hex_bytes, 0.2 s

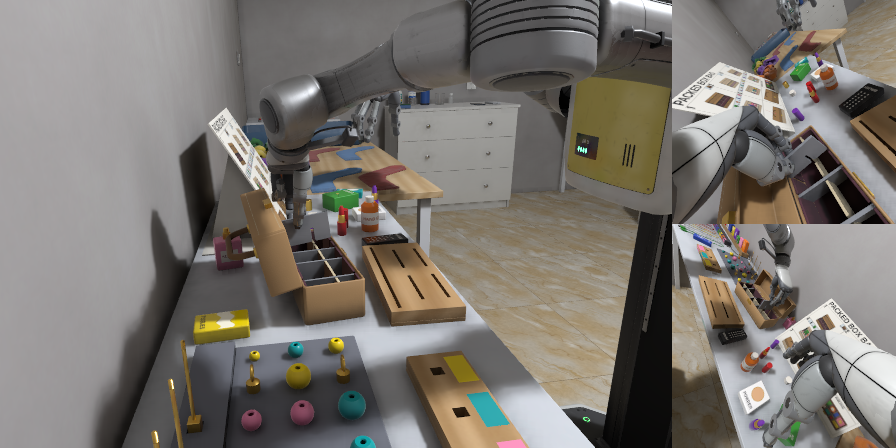R 107 150 1151, 0 100 0, -73 0 -69, 104, tips 9 -10 133, 25 112 135, 7 113 135, -11 113 131. L -77 248 799, -4 100 5, 20 6 -98, 0, tips 17 -42 134, 26 -58 135, 7 -57 135, -11 -47 60. Base. Camera 354, -1 31 95, 100 3 0

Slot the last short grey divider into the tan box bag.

80080080080080080000080080080080080080080080080080080080080F8028217FF7AA805FFF80080C7FE800800800800800800800800800800800800
